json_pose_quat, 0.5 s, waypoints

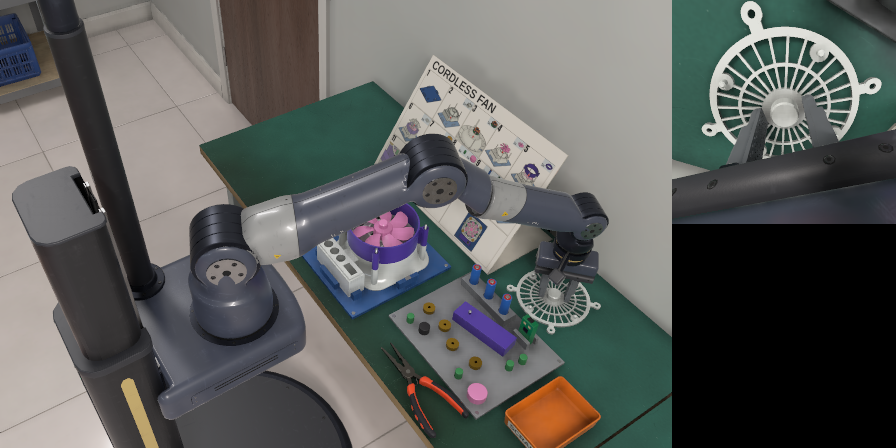R 654 -258 11, 0 0 -100, -66 75 0, 40. Base. Camera -215 -755 1128, 38 58 -72, 84 -55 1
{"arm": {"position": [0.654, -0.258, 0.011], "rotation": [0.002, -0.355, 0.935, 0.002], "gripper": 0.040}, "base": [0.000, 0.000, 0.000]}

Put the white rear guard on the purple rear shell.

{"arm": {"position": [0.654, -0.257, 0.011], "rotation": [0.002, -0.355, 0.935, 0.001], "gripper": 0.000}}
